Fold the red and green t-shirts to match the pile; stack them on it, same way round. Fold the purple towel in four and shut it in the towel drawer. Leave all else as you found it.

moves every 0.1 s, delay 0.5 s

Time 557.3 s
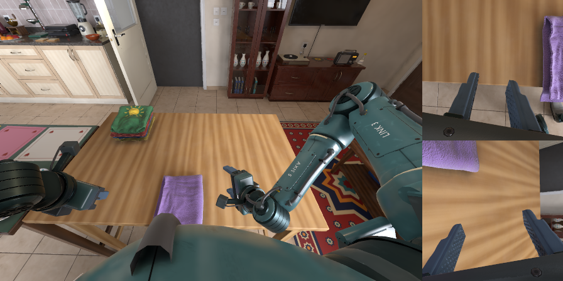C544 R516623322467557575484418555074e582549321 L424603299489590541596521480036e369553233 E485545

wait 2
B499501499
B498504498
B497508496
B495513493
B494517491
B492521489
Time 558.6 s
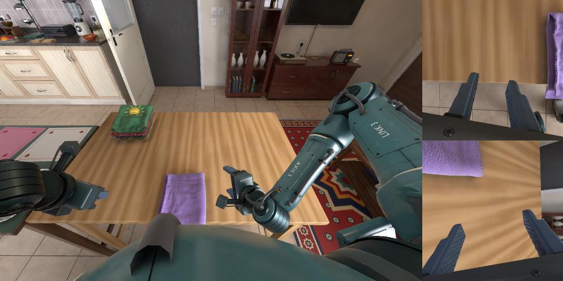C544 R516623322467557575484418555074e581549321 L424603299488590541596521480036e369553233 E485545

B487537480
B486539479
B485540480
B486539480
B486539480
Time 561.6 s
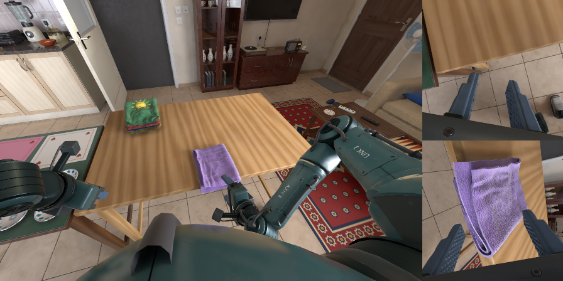C544 R514638321470548583488412546074e581571315 L424603299489590541596521480036e369553233 E485545

hold
hold
hold
hold
R500501502
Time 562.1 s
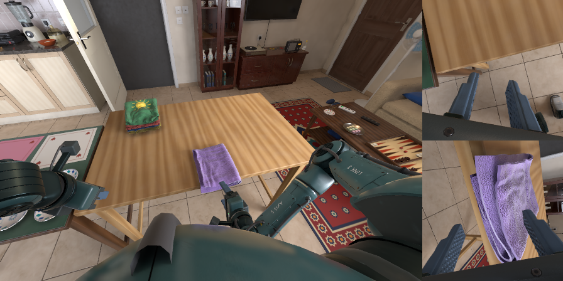C544 R513649322471542586489409541074e581583308 L424603299489590541596521480036e369553233 E485545

R499502504e502502498
R499503506e503503497
R499503505e502503497
R499502506e502502497
R498503505e501502497
R498502505e501502498
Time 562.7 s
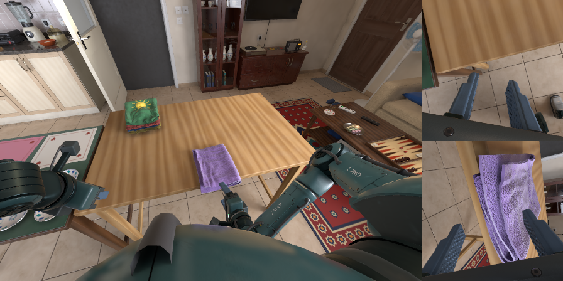C544 R513649323471542586489409541074e581583308 L424603299489590541596521480036e369553233 E485545

R498501505e500500500
R499500506
R499500506
R499500506
R498500506
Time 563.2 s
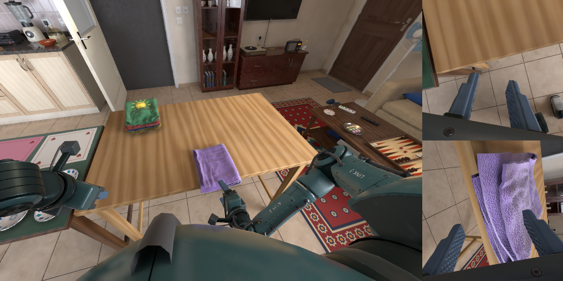C544 R512651326471542586489409541074e583584307 L424603299489590541596521480036e369553233 E485545

R498500506
R498500505
R498500505
R498500506
R498500506
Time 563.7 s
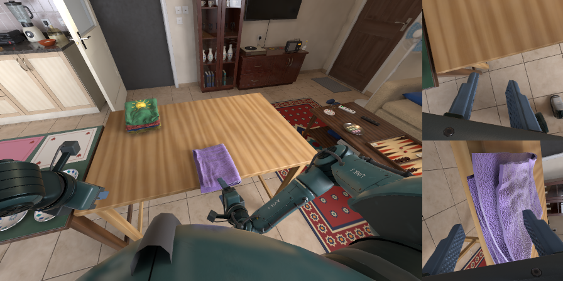C544 R511651329471542586489409541074e582583308 L424603299489590541596521480036e369553233 E485545

R499500506
R499500505
R499499505
R499499504
hold
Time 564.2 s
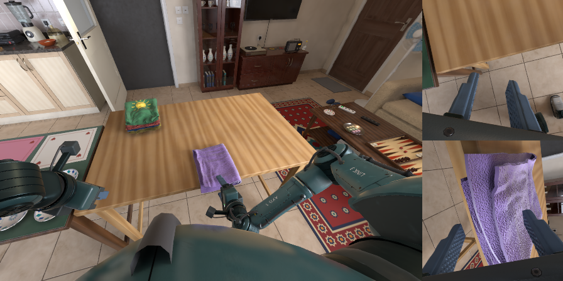C544 R510651332471542586489409541074e582583308 L424603299489590541596521480036e369553233 E485545

R500501500
hold
hold
hold
R500500500500500500460
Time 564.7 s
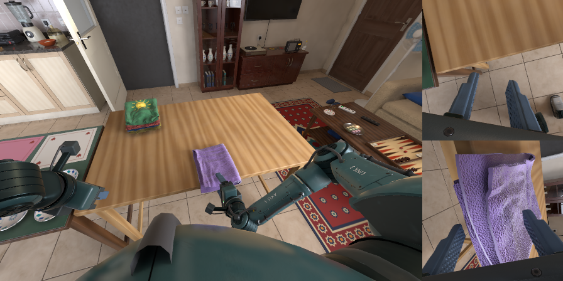C544 R510651334471542586489409541074e582582309 L424603299489590541596521480036e369553233 E485545

R500500500500500500460
R500500500500500500460
R500500500500500500460
R500500500500500500460
R500500500500500500460
R500500500500500500490
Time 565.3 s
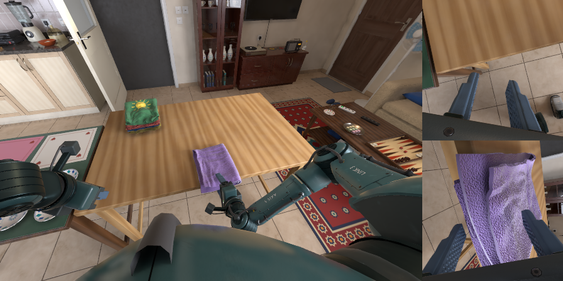C544 R510651334471542586489409541063e582582309 L424603299489590541596521480036e369553233 E485545

R500500500500500500490
R500501499500500500490
R500500500500500500490
R500501499500500499490
R500501499500500499490
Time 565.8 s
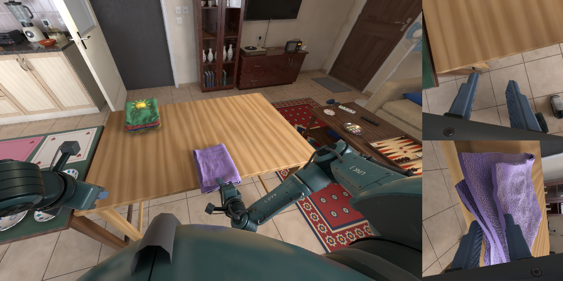C544 R510651334471542586489409541025e582582309 L424603299489590541596521480036e369553233 E485545

R501502499499500500491
R501502499499500500491
R500501499499500500491
hold
hold
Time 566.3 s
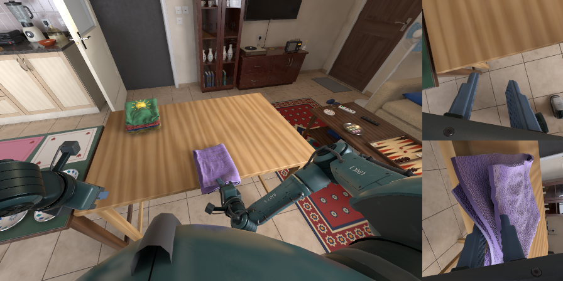C544 R510651334471541586489409540018e582582309 L424603299489590541596521480036e369553233 E485545

R501501499
R501500499
hold
R500500499
hold
R500499500
hold
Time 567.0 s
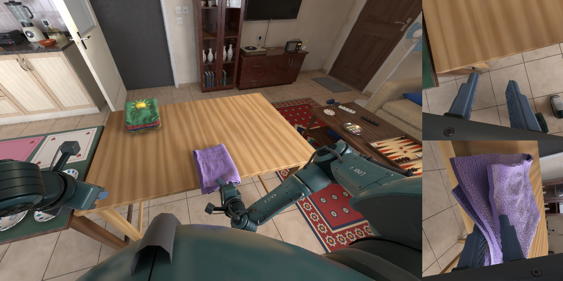C544 R510650334471541586490409540018e582582309 L424603299489590541596521480036e369553233 E485545

hold
hold
hold
hold
hold
hold
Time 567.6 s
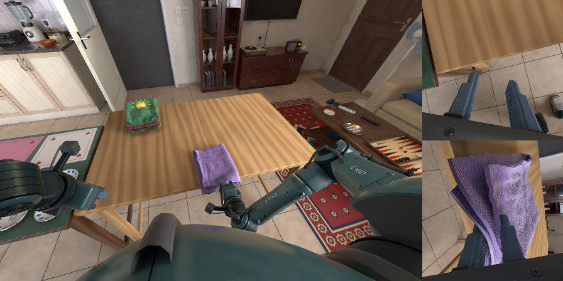C544 R510650334471542586489409540017e582582309 L424603299489590541596521480036e369553233 E485545

R500488500499500499500e502491505
R500476500e506485507
R499472502498500499500e508482507
R498475504497500499500
R498476506497499499500
R499476506497499499500
R499475505496500499500
R498476505496500498500
R497477507495500498500e503480507
